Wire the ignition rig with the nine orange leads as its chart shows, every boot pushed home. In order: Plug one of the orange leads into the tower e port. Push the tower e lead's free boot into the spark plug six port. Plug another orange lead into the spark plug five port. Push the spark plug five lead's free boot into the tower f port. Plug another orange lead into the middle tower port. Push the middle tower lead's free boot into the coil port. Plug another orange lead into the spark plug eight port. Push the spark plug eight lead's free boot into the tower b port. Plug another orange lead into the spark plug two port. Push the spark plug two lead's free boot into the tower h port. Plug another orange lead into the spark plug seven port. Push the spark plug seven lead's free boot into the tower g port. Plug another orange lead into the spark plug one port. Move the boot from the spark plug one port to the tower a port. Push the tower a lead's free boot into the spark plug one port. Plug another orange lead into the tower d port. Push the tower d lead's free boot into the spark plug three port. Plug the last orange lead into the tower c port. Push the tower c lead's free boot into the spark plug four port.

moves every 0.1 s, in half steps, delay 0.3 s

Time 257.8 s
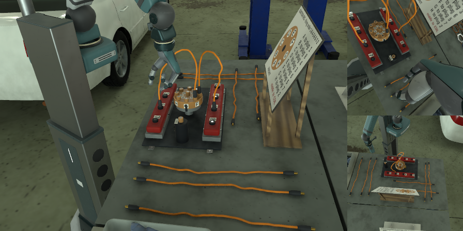C533 R479626486439579492578561513016t515525624i515568625m507544575e438512532

R500526500e495534506
hold
hold
hold
hold
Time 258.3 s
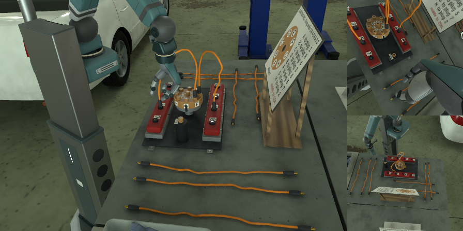C533 R479635486439579492578561513016t515525624i515568625m507544575e437524533

hold
R497512500504494504500
R494526500509488508500
R490544499515480513500
R487558499521474516500
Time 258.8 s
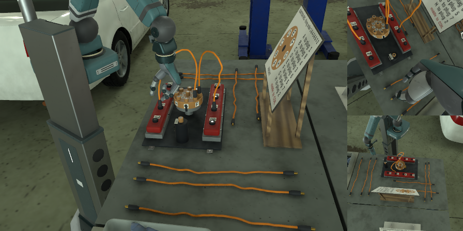C533 R479635486439579492577562515016t515525624i515568625m507544575e438524532

R482576500528466520500
R477588498535460521500
R473600497542454522500
R472608499549454520500
R472612499555456517500
